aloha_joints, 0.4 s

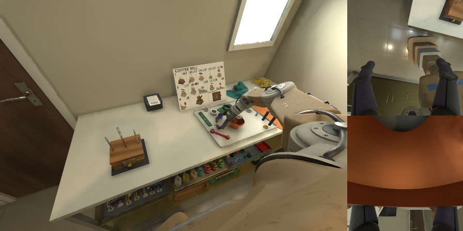R joints 67 65 -116 37 -23 54 -42, 386 -608 4, 37 37 -85, -71 71 0, 26, tips 0 -22 128, 0 21 129. L joints 170 21 -144 100 -74 66 -129, 317 297 438, 0 0 -100, 0 -100 0, 126, tips 0 75 146, 0 -74 147. Torso joints 517. Base. Head -36 42. Camera 87 -50 594, 60 -43 -67, -58 -81 0
[2.972, 0.370, -2.518, 1.754, -1.300, 1.145, -2.244, 1.00, 0.000, 0.075, 0.146, 0.000, -0.074, 0.147, 1.173, 1.140, -2.022, 0.646, -0.395, 0.939, -0.730, 0.20, 0.000, -0.022, 0.128, 0.000, 0.021, 0.129, 0.517, 0.000, 0.000, 0.000, -0.623, 0.729]

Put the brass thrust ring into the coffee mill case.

[2.974, 0.373, -2.519, 1.757, -1.300, 1.144, -2.245, 1.00, 0.000, 0.075, 0.146, 0.000, -0.074, 0.147, 1.313, 1.205, -2.073, 0.761, -0.496, 0.888, -0.777, 0.04, 0.000, -0.015, 0.127, 0.000, 0.013, 0.127, 0.517, 0.000, 0.000, 0.000, -0.623, 0.729]
